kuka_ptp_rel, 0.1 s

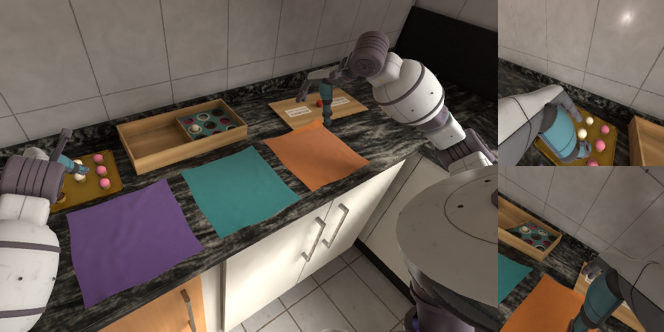R joints 108 52 -44 113 -118 100 -135, 746 -267 172, 0 0 -100, 100 0 0, 119, tips 21 -14 152, 30 130 154, 6 130 155. L joints 81 65 -28 105 50 -68 86, 847 454 106, 48 -45 -76, -70 -71 -2, 26, tips 21 -26 153, 22 -90 154, 9 -54 92. Torso joints 307. Base. Camera 166 326 662, 61 -38 -70, -47 -88 7

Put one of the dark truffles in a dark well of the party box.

R: PTP_REL {A1 -0.02, A2 -0.01, A3 -0.02, A4 -0.05, A5 -0.02, A6 -0.04, A7 -0.03}
L: PTP_REL {A1 -2.58, A2 1.70, A3 1.12, A4 -0.14, A5 0.31, A6 2.74, A7 1.26}
L: GRIP(26.0)
